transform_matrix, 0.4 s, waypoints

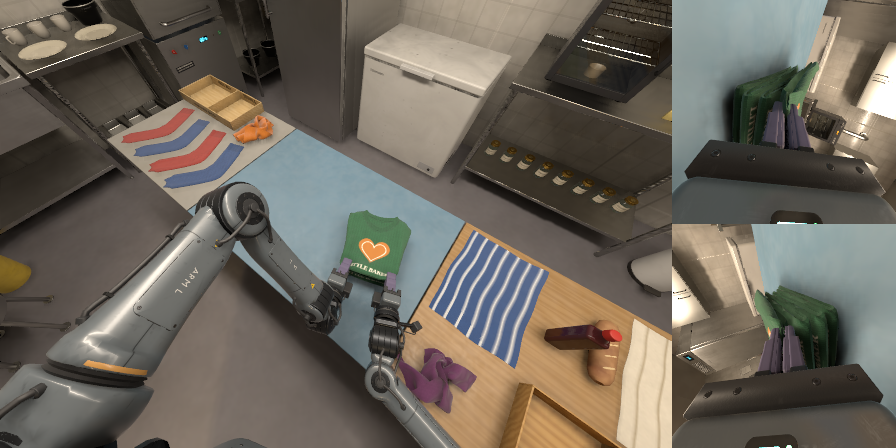R 475 -86 82, 93 2 -37, -37 1 -93, 7. L 480 62 82, 92 -9 -38, 38 -1 93, 8. Base. Head 17 60. Camera 223 20 797, 48 15 -87, 30 -95 0
right matrix: 0.010 -0.375 0.927 0.475 -1.000 0.010 0.015 -0.086 -0.015 -0.927 -0.374 0.082; gripper: 0.007
left matrix: 0.084 0.375 0.923 0.480 0.996 -0.012 -0.086 0.062 -0.021 0.927 -0.375 0.082; gripper: 0.008
base: 0.000 0.000 0.000
head: 0.302 1.049

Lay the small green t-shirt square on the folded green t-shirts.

right matrix: 0.002 -0.367 0.930 0.472 -1.000 0.016 0.008 -0.088 -0.018 -0.930 -0.367 0.081; gripper: 0.004
left matrix: 0.084 0.373 0.924 0.479 0.996 -0.012 -0.086 0.060 -0.021 0.928 -0.372 0.082; gripper: 0.005
